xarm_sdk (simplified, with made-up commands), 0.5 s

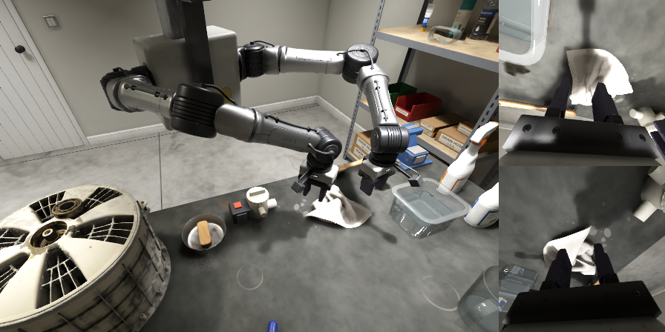R 511 143 929, 0 0 -100, -91 -42 0, 38. L 585 313 919, 0 0 -100, -9 -100 0, 37. Base. Camera 870 -283 1468, -68 39 -63, 53 85 -5
right.set_servo_cartesian([510.9, 143.4, 929.2, -179.9, -0.2, -65.0])
right.set_gripper_position(341)
left.set_servo_cartesian([585.2, 312.7, 919.5, -180.0, 0.1, -5.2])
left.set_gripper_position(338)
base.move(0.0, 0.0, 0.0)

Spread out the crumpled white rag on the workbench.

right.set_servo_cartesian([513.3, 145.9, 862.0, -179.9, -0.1, -64.9])
left.set_servo_cartesian([586.3, 316.2, 859.7, -180.0, 0.1, -5.2])
base.move(-0.2, 0.0, 0.0)
